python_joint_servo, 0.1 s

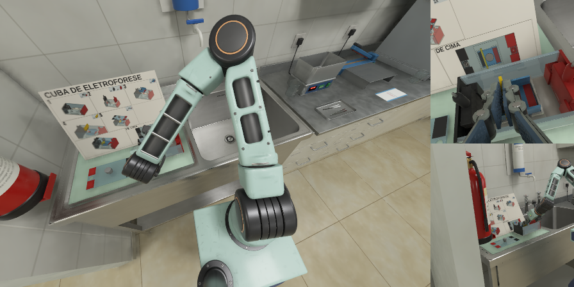R joints 7 52 76 139 64 -84 132, 412 287 73, 77 9 -63, 12 -99 0, 4. Torso joints 355. Base. Camera -9 117 582, 57 -14 -81, -24 -97 0
arm.servo_j([0.119, 0.908, 1.334, 2.434, 1.111, -1.471, 2.311])
arm.gripper.move(0.004)
torso.move(0.355)
base.move(0.000, 0.000, 0.000)

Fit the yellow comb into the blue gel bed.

arm.servo_j([0.118, 0.908, 1.332, 2.435, 1.109, -1.471, 2.314])
arm.gripper.move(0.014)
